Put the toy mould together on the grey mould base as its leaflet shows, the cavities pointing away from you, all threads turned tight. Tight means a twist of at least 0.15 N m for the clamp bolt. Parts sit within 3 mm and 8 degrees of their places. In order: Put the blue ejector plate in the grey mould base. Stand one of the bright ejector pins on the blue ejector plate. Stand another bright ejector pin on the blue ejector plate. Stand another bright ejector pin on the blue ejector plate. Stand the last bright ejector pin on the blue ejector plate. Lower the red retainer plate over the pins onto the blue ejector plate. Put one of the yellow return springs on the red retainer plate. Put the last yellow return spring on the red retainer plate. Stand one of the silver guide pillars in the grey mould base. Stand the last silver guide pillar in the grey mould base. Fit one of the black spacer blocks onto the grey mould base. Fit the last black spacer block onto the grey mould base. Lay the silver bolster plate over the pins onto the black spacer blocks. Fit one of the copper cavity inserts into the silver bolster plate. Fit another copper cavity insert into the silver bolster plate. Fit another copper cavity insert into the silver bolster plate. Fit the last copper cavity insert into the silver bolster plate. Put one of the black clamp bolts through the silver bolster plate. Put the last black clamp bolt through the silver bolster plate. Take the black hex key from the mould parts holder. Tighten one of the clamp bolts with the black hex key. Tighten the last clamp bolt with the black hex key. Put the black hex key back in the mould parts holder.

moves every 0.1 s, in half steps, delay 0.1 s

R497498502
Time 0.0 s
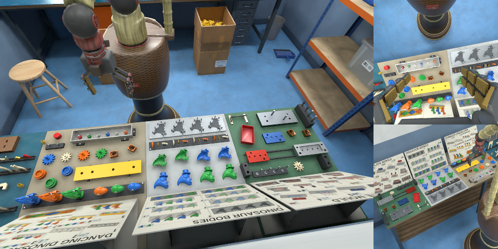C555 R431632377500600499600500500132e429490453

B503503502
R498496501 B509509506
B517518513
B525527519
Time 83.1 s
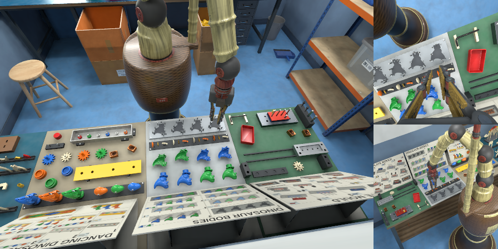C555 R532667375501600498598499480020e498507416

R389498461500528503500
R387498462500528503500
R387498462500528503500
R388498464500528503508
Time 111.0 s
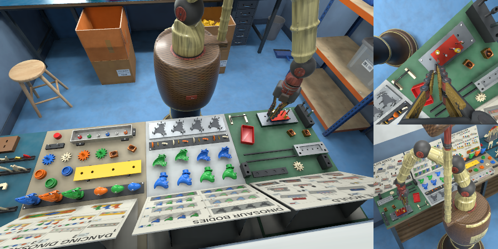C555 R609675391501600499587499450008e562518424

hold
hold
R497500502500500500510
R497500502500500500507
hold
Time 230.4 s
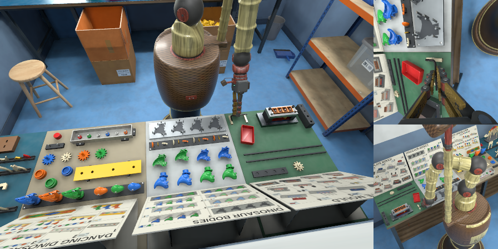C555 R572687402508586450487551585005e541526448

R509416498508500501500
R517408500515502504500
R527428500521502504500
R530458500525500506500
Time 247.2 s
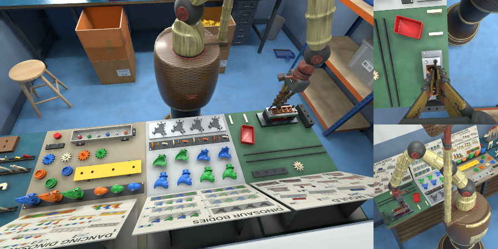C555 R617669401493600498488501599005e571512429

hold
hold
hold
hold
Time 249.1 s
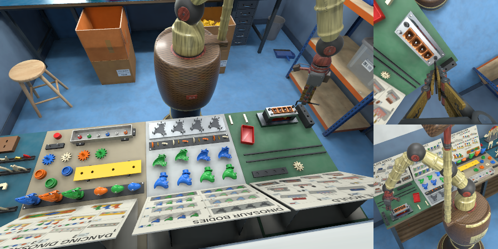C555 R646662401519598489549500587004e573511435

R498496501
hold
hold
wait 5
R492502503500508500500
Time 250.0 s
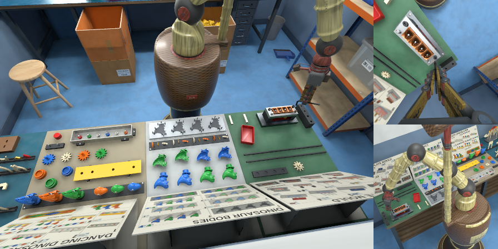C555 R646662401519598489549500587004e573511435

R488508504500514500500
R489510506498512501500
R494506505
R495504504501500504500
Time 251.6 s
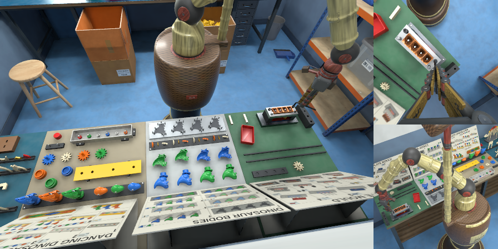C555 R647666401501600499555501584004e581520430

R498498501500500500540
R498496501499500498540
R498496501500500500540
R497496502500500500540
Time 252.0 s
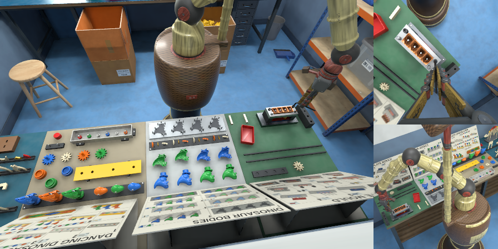C555 R647667401501600499555501584012e581520430

R497496502500500500540
R497496502500500500540
R497496502500500500540
R498496501500500500533
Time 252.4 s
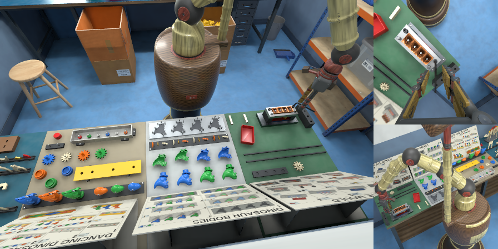C555 R647667401500600499555501584047e581520430

hold
hold
hold
hold
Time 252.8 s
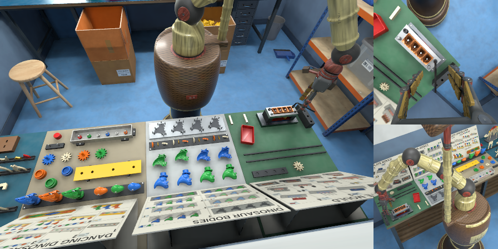C555 R647667401500600499555501584075e581520430

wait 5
R500500490
R505504476502500499500
R502506459
R494506445
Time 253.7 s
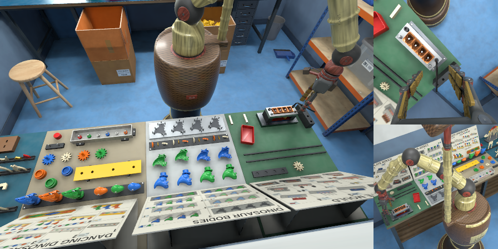C555 R648668398500600500555500584075e582522427

R472504439
R447500439
R416496460
R396496490
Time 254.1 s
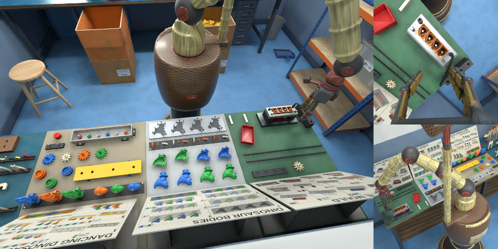C555 R641669385500600501555499584075e577521420

R400496537
R425496576
R472498603
R519498606
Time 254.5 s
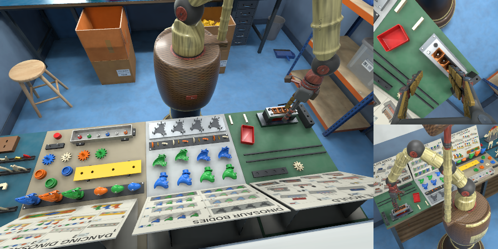C555 R623669394501600500555499584075e571513426

R568498579
R595498541
R603496488
R587496443
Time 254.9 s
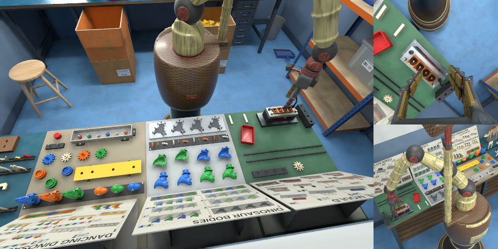C555 R640669406500600500555501584075e579518432

R546494408
R498496397
R448494409
R410494440
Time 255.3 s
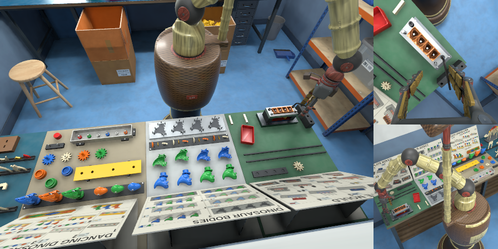C555 R645669389500600501555500584075e579523422

R394496492
R398498541
R430500584
R473498605
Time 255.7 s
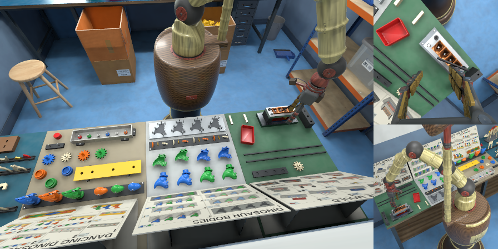C555 R625669389501600500555499584075e571515424

R530498600
R568498579
R598498532
R602496486
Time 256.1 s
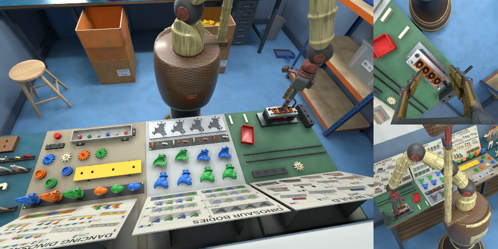C555 R632670407500600499555500584075e577517433

R581496438
R545494407
R491494397
R446494411
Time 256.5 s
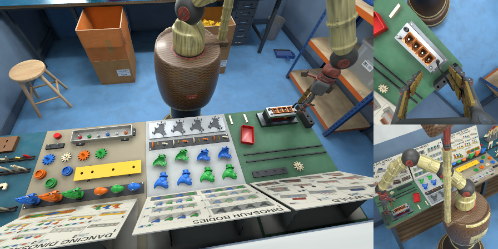C555 R647670393500600500555500584075e581524424

R406496450
R392496496
R403496547
R432498586
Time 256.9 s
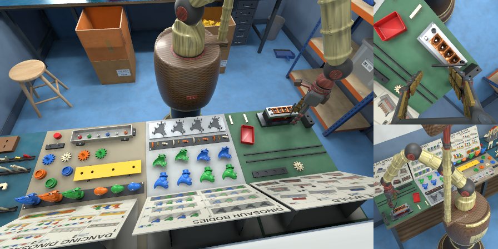C555 R628670385501600501555499584075e571517422

R483500605
R531500602
R575498571
R600496530
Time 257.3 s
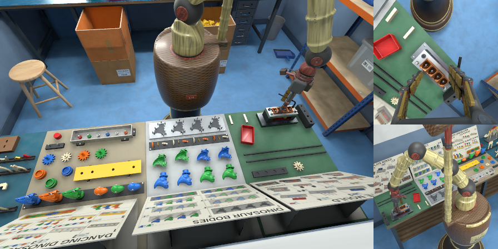C555 R630670406500600499555500584075e575515432

R599496476
R579496436
R536494404
R488494397
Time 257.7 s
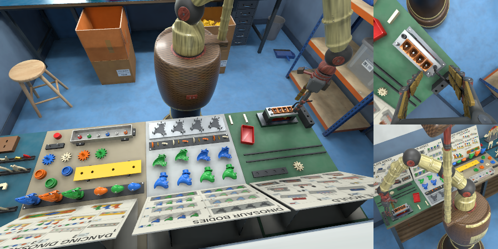C555 R647670399499600500554500584075e581524427

R437496415
R406496450
R394496504
R404496552
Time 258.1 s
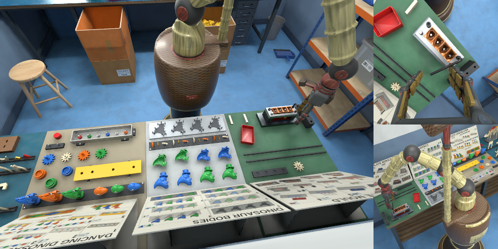C555 R633670383501600501555499584075e573520421

R440498590
R484498606
R537498597
R575500571
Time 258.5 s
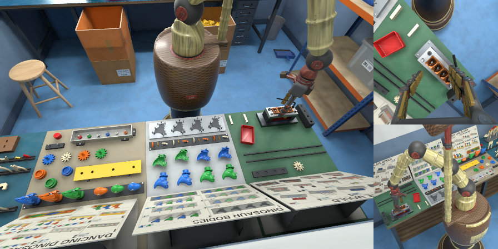C555 R624670401501600500555500584075e572514431

R601498522
R602496476
R575494439
R541494425
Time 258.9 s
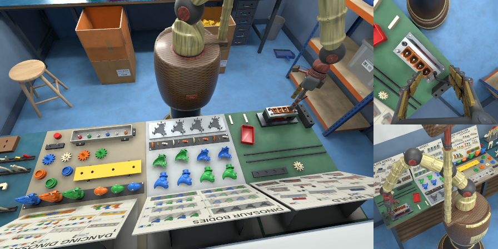C555 R644670403500600500555500584075e581523430

R509494431
R492494446
R485496464
R488496477
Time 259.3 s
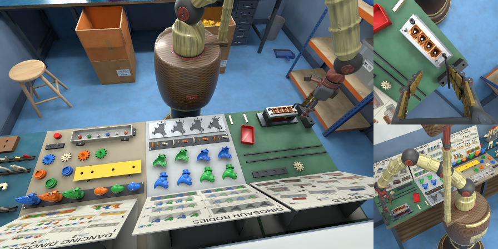C555 R646670390500600501555499584075e581525424

hold
hold
hold
hold
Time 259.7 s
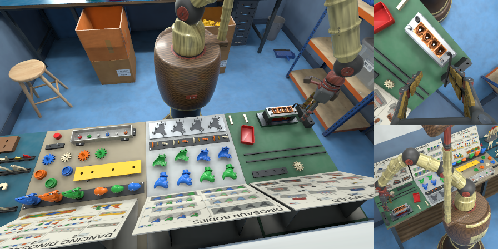C555 R646670389500600501555499584076e580525423

hold
hold
hold
hold
R505494516500506503460
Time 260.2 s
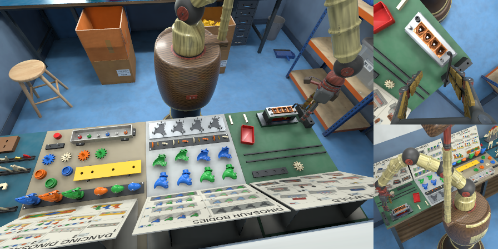C555 R646670388501600500555499584076e580525423

R512492533502514506500
R518490544506522508500
R517492542506524508460
R510492527504516505460
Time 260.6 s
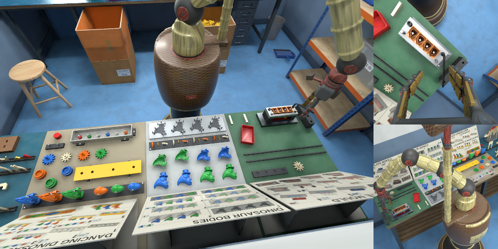C555 R649669395496600504566500575074e583527426

R501494512501506502460
R497496502500500500460
R497496500500500500460
R498496501500500500465
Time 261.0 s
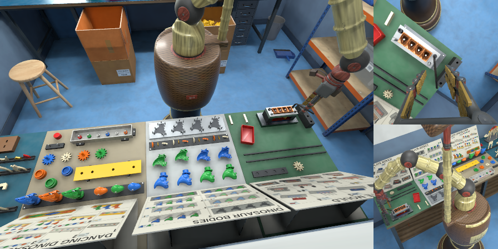C555 R649669397495600504568500574042e584527427

hold
hold
hold
hold
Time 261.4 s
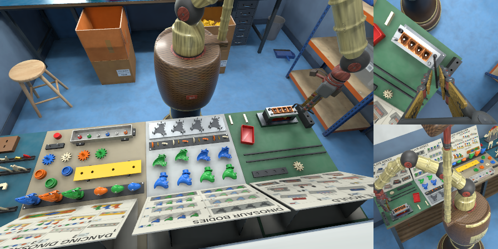C555 R650669397495600504568500574016e584527427

R497496502502500499500
R497496502506500495500
R496496501512502489500
R496496498518502481500
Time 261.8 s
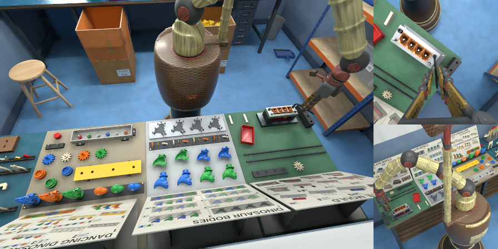C555 R650669397498600508568495573016e583527425

R493496498525502476500
R493496498531502472500
R494498499535504469500
R496498498537504465500
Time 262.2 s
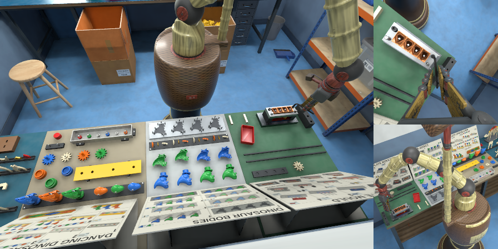C555 R649669396514596525566472570016e577527416

R496498498537504465500
R494498499537504465500
R494498499537504465500
R496498498537504465500
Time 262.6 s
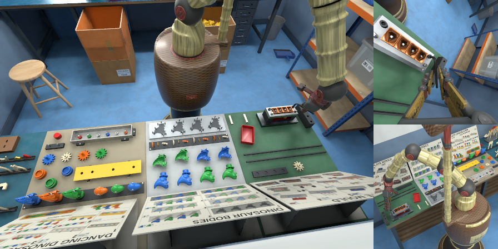C555 R648669395535581547558442557016e572533405

R496500498535504467500
R496500498533504471500
R496500501528504474500
R496498501520502480500
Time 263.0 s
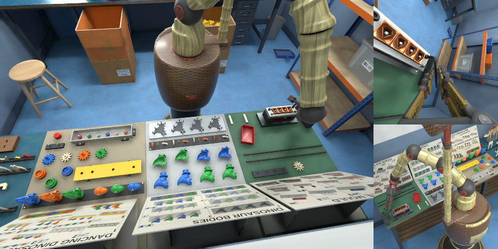C555 R648670394551559562545420540016e569544395

R496496501512502486500
hold
R497496502503500498484
hold
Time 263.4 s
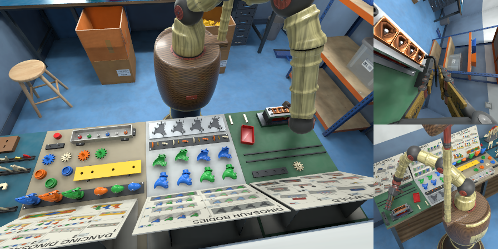C555 R647670394556550566538414533016e569548392

hold
hold
hold
hold
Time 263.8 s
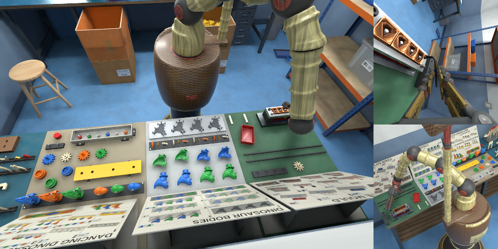C555 R647670394556550566538413532010e569548392

hold
hold
hold
hold
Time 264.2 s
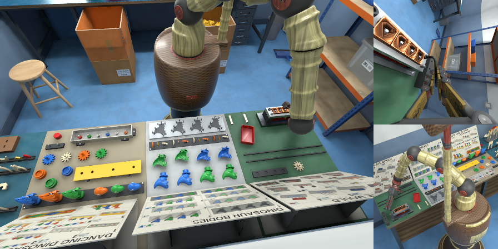C555 R647670394556550566538413533006e569548392

hold
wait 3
R497484502
R495472504498500501500
R485458504495496506500
